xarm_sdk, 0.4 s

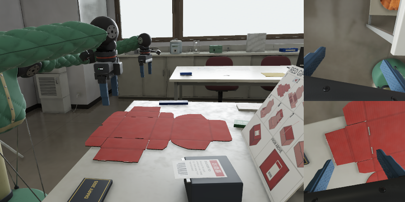R 772 -22 945, -2 7 -100, -22 97 7, 85. L 582 700 897, 2 0 -100, 1 -100 0, 110. Base. Camera 1190 -664 1142, -37 89 -28, 92 38 -3
right.set_servo_cartesian([771.5, -22.0, 945.5, 175.9, -0.1, -167.0])
right.set_gripper_position(657)
left.set_servo_cartesian([582.5, 700.0, 896.9, -179.8, -1.2, 0.5])
left.set_gripper_position(850)
base.move(0.0, 0.0, 0.0)

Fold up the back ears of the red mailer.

right.set_servo_cartesian([771.6, -21.8, 945.5, 175.9, -0.1, -167.0])
left.set_servo_cartesian([590.4, 685.9, 895.9, -179.9, -2.9, 0.6])
